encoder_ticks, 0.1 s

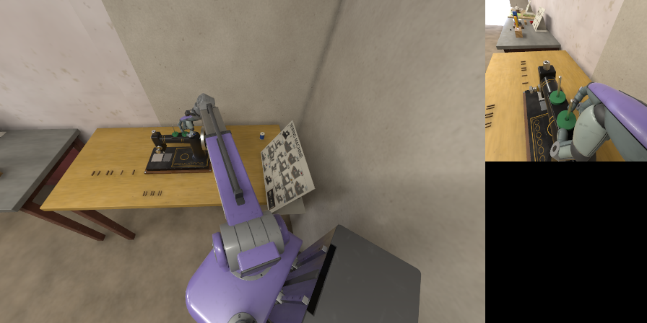R joints 37 91 140 38 -77 -27, 644 -275 1021, -6 47 -88, 99 -7 -11, 15, tips 17 22 105, 18 71 104, 7 33 71, -8 28 65, -18 31 57. Torso joints 697. Base. Head -55 52. Camera -1 109 1669, 35 -50 -79, -82 -58 0
2471,3078,140,2477,1173,1743,15,17,22,105,18,71,104,7,33,71,-8,28,65,-18,31,57,697,0,0,2048,1423,2640

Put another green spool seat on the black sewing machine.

2470,3084,141,2475,1167,1748,18,17,22,105,16,77,106,7,33,71,-8,28,65,-17,31,57,696,0,0,2048,1424,2640
